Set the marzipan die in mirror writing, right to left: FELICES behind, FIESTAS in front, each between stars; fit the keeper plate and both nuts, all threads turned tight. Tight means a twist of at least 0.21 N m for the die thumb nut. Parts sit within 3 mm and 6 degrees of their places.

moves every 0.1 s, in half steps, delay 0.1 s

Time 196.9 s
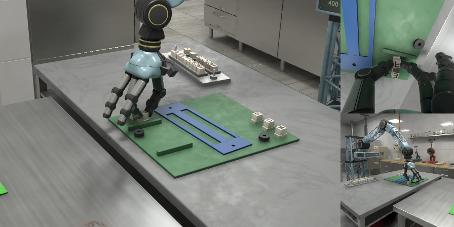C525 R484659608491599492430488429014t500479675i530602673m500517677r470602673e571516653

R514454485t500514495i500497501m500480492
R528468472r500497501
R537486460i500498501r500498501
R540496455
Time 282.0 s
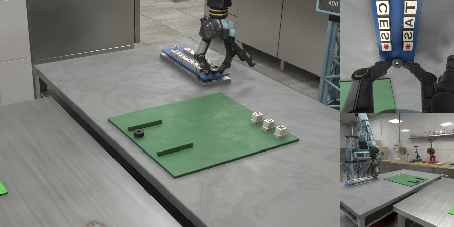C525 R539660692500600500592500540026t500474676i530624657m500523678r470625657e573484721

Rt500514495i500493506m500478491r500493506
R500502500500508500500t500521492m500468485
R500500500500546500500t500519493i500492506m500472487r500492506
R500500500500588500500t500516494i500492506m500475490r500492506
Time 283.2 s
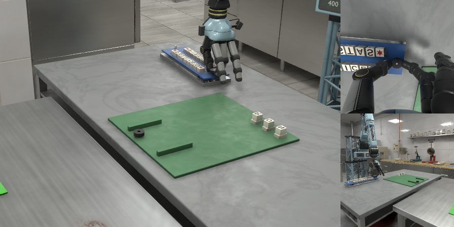C525 R538660692499600500528500404022t500475675i530600674m500521678r470600674e577481699

R506502501499610498500m500484494r500496502
R506502500500610498500t500510497i500498500
R506502500500612500500i500498501m500485494
R506502500498612500500t500509497i500498501
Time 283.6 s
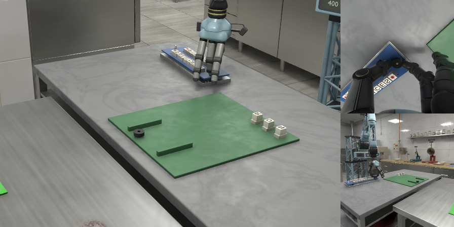C525 R538660693499600500448500415022t500476675i530596676m500521678r470595676e579482690

R506502500498610500500
R504504499499610498500e509510447
R504504499499610498500t500509497i500499500m500483493
R502504499500604500500t500510497m500482493
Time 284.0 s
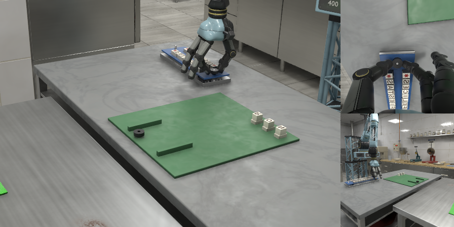C525 R539660693500600500402500482022t500476675i530595676m500522678r470595676e581483680

R502502499500566500500m500481493
Rt500511496
hold
hold
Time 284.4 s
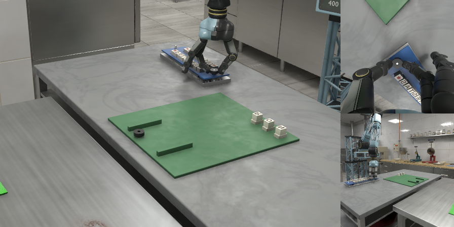C525 R539660693500600500402500521022t500476675i530594676m500521677r470595676e582484676

R500502498500486500500t500506499m500490497
R500500498500468500500t500499500m500499500
R500494498500436502500m500501500
R501490496500406502500
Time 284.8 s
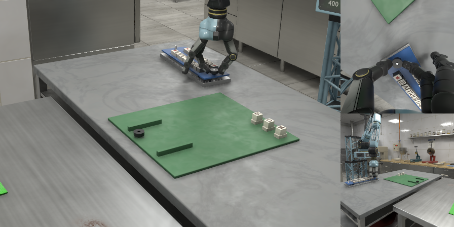C525 R539659693500600500400500505024t500475675i530594676m500523678r470595676e582483680

R501490496500394500500t500499500m500500499
R500494498500392500500m500500499
R500500498500394500500t500499499
R500500500500394500500t500499500e491496537
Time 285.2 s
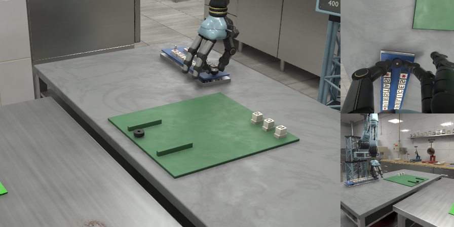C525 R539658692500600500427500432027t500474675i530594676m500524677r470595676e580481690

R500500500500394500500t500500499
R500500498500394502500
R500500500500394502500t500501500
R500500500500394500500
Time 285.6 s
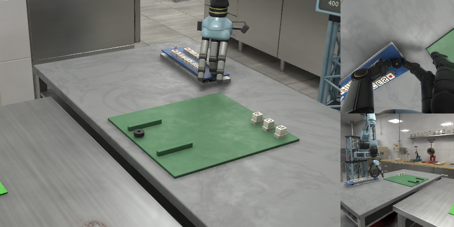C525 R539658692499600500498500400028t500473675i530594676m500524677r470595676e578480699

R500500498500396500500
R500500498500396502500
R500500498500394502500
R502500499500394500500e493504535
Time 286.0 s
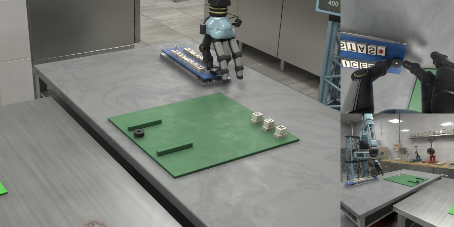C525 R539658692499600500571500429028t500473675i530594676m500524677r470595676e576480708

R500500498500396500500
R500502498500394502500
R502506500500394502500t500502499
R502510500500402500500
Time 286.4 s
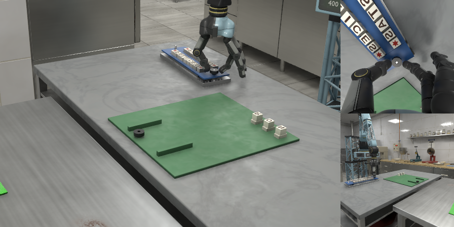C525 R539658692499600500600501502028t500473675i530594676m500524677r470595676e575482717

R500508500500440500500t500501500
R500504500500480500500
hold
hold
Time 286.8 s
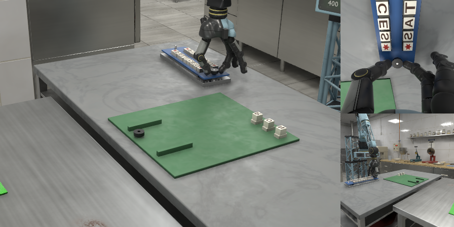C525 R539660692500600500592500539028t500473675i530594676m500525677r470595676e573484720

Rt500499501i500530481m500500501r500530480
hold
Rt500507498i500522486m500488496r500521486
Rt500514495i500498501m500479492r500498502
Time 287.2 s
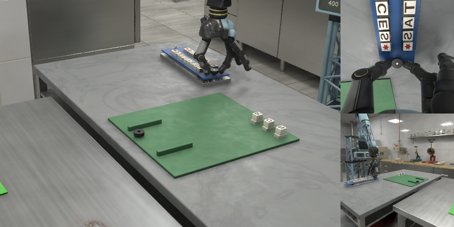C525 R539660692500600500592500538028t500473676i530620661m500524678r470620661e573483720

R500502500500508500500t500511496m500484494r500492506
R500500500500546500500t500510497i500492506m500486495r500492506
R500500502500588500500t500511497i500492505m500484495r500492506
R500500500500608500500t500514496i500492505m500480493r500492505
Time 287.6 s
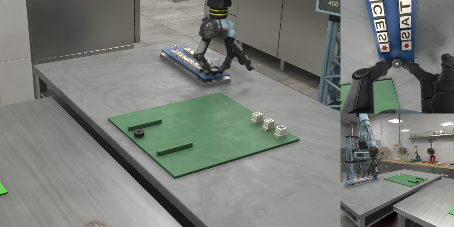C525 R539660692499600499599501516024t500475675i530614666m500522677r470613666e574483716

R501500502500610498500t500516495i500492505m500477491r500492505
R501502502499610498500t500518493i500492505m500475489r500493504
R503502503500612498500t500519493i500492505m500474489r500492504
R503502503500612498500i500492504m500473488r500492504e509498449
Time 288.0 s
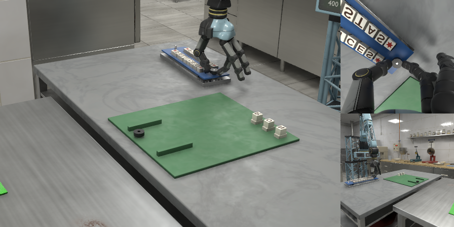C525 R538660692499600499579500438023t500475675i530604672m500521677r470605672e576482706

R506502501500612498500i500493503m500474489
R506502501499612498500t500517494i500495502m500475490r500494503
R506502501499610498500
R506502500499610498500i500498501m500476490
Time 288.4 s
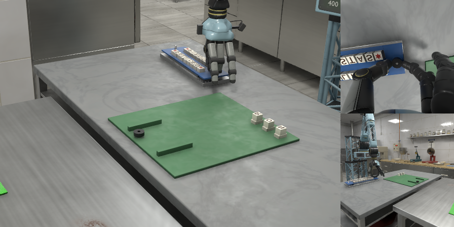C525 R538660692499600500507500400023t500475675i530596675m500521677r470597676e577481697

R506502500499612498500
R506502500499612498500t500515495m500478491
R507502498500610500500e509506447
R507502498500610500500t500514495m500478491
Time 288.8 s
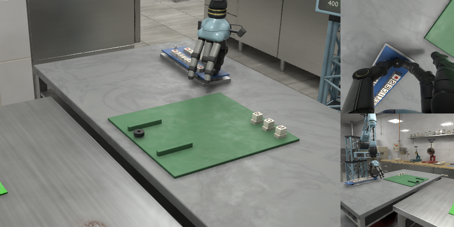C525 R538660693500600500431499428023t500476675i530595676m500522677r470595676e579482688

R505504497498612500500m500479491
R505504497498612500500
R503502497498604500500e514514446
R501502496500564500500
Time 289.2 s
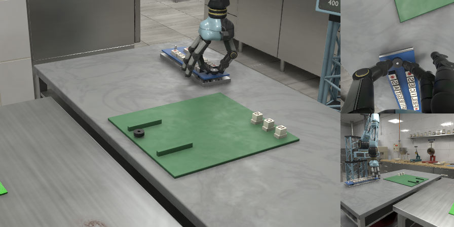C525 R539660693500600500400500502023t500476675i530595676m500522677r470595677e582484677

R501502496500522500500
Rm500477490
hold
Rt500511496m500482493
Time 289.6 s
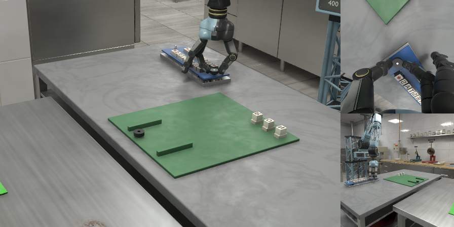C525 R539660693500600500402500521023t500476675i530595676m500522677r470595677e582485675

R499502496500486502500t500504499m500494498
R499498496500468502500t500499500m500501500
R501494496500436500500
R501490496500408500500t500499500
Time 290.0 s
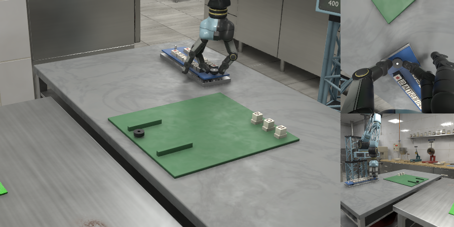C525 R539659693500600500400500504026t500475675i530595676m500524678r470595677e582483678

R500492498500394500500m500499500
R500496500500394500500
R499500498500394500500
R500500498500394502500m500499499
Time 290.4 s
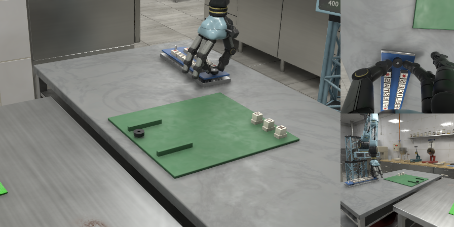C525 R539658693500600500426500433027t500474675i530595676m500525678r470595677e580481689

R500500498500394502500
R500500500500396500500
R500500498500396500500
R500500498500394500500e491500535
